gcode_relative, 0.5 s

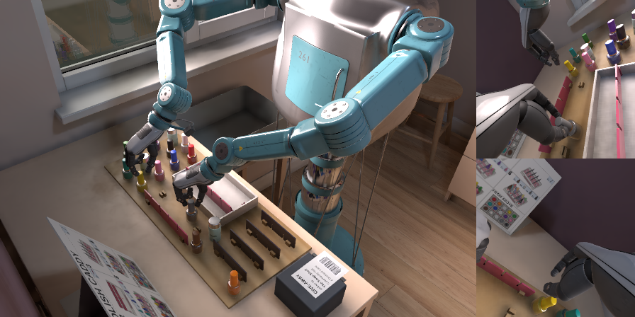R 582 -177 124, 9 -2 -100, 99 -12 9, 7, tips 16 31 125, 16 63 125, 7 43 74. L 526 -34 79, 2 -3 -100, -77 64 -4, 10, tips 15 -27 125, 16 -59 126, 7 -44 64. Base. Camera 947 677 922, -49 -59 -64, -78 63 1

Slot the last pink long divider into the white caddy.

T1 G91 G1 X0.4 Y9.0 Z0.0 A0.0 B0.0 C0.0 S7.4
T2 G91 G1 X-8.3 Y10.1 Z26.8 A0.0 B0.0 C2.5 S13.8
T2 M100 (thumb) -0.4 0.3 0.2
T2 M100 (index) -0.9 -5.8 -0.2
T2 M100 (middle) 0.1 1.5 6.9
